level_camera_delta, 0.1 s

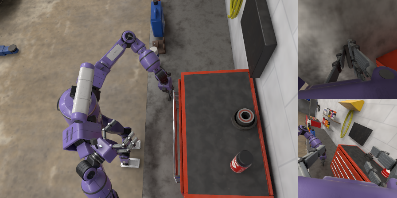R -268 992 348, 64 7 77, 76 -20 -62, 128. L -89 1619 840, 18 98 -4, 96 -18 -19, 17. Camera 2542, -14 89 44, 99 16 0

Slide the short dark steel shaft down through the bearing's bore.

R500500500 L496492500500500500483
